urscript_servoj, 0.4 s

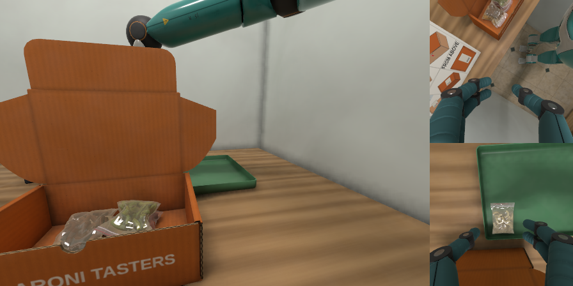R joints 123 66 -103 88 -76 74 -15, 579 -245 124, 8 -5 -100, -51 -86 0, 73, tips 0 -46 146, 12 45 147, -12 44 146. L joints 113 84 -55 112 -58 101 -116, 406 215 309, -1 -17 -98, -100 -1 1, 34, tips 0 26 146, 12 -25 147, -12 -25 147. Torso joints 419. Base. Head -44 11. Camera 168 -64 206, 71 -68 -20, -69 -72 0
servoj([2.1393, 1.1470, -1.7942, 1.5407, -1.3282, 1.2880, -0.2637]) # right
rq_move(108) # right
set_thumb([0.000, -0.046, 0.146]) # right
set_index([0.012, 0.045, 0.147]) # right
set_middle([-0.012, 0.044, 0.146]) # right
servoj([1.9809, 1.4625, -0.9539, 1.9586, -1.0190, 1.7697, -2.0306]) # left
rq_move(186) # left
set_thumb([0.000, 0.026, 0.146]) # left
set_index([0.012, -0.025, 0.147]) # left
set_middle([-0.012, -0.025, 0.147]) # left
set_torso([0.419])
set_base([0.000, 0.000, 0.0000])
set_head([-0.7608, 0.1965])

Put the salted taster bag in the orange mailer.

servoj([2.1138, 1.1473, -1.7920, 1.5425, -1.3261, 1.2704, -0.2678]) # right
rq_move(107) # right
set_middle([-0.012, 0.045, 0.146]) # right
servoj([1.9816, 1.4611, -0.9542, 1.9576, -1.0194, 1.7702, -2.0301]) # left
set_head([-0.7591, 0.1967])
